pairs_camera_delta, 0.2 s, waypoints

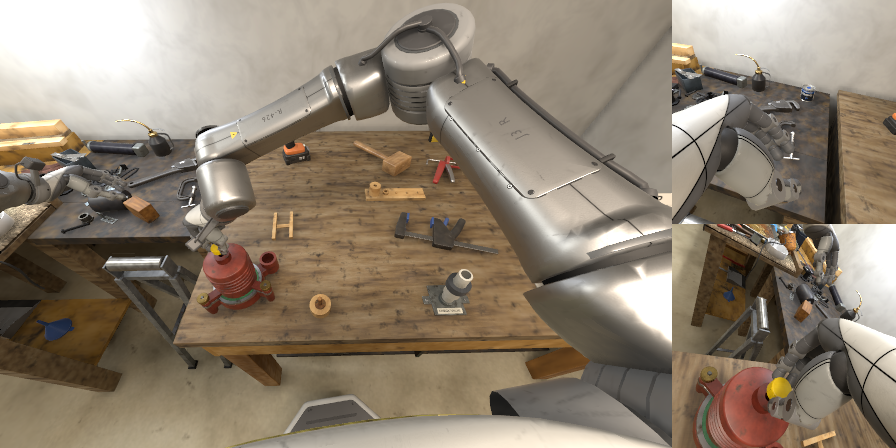R -276 53 569, 0 65 76, -88 -36 31, 19, tips 16 33 134, 25 68 136, 7 68 135, -11 47 60. L -593 -92 669, 54 24 81, 54 63 -55, 31, tips 15 -27 134, 25 -74 135, 7 -74 135, -11 -44 71. Base. Camera 688, 0 -65 -76

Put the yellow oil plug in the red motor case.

R: position x=+0 y=-1 z=+1 grip=-15 thumb thumb_x=-2 thumb_y=+21 thumb_z=-7 index index_x=-2 index_y=-13 index_z=-5 middle middle_x=+0 middle_y=-9 middle_z=-4 ring ring_x=+0 ring_y=-1 ring_z=+0 | L: position x=+0 y=+0 z=+0 thumb thumb_x=+0 thumb_y=+0 thumb_z=+0 index index_x=+0 index_y=+0 index_z=+0 middle middle_x=+1 middle_y=+0 middle_z=+0 ring ring_x=+0 ring_y=+0 ring_z=-1 | base forward=+0 left=+0 turn_left=+0.0
